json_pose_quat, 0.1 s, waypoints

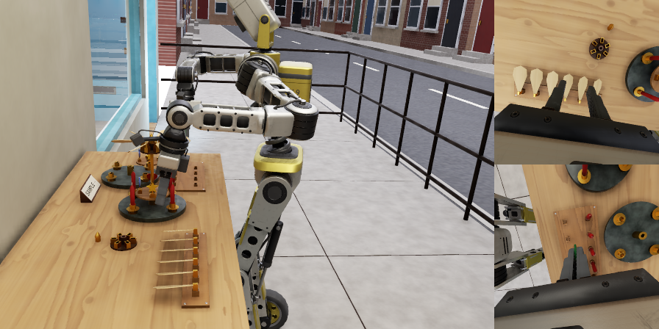R 305 40 179, -6 20 -98, 95 31 0, 3. L 223 581 172, 21 4 -98, 18 -98 -1, 40. Base. Camera -89 1555 610, 10 -94 -33, -99 -13 5
{"right": {"position": [0.305, 0.040, 0.179], "rotation": [0.084, -0.585, -0.804, -0.063], "gripper": 0.003}, "left": {"position": [0.223, 0.581, 0.172], "rotation": [0.012, -0.990, -0.091, -0.105], "gripper": 0.040}, "base": [0.000, 0.000, 0.000]}

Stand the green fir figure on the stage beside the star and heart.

{"right": {"position": [0.366, -0.028, 0.186], "rotation": [0.083, -0.570, -0.815, -0.061], "gripper": 0.000}}
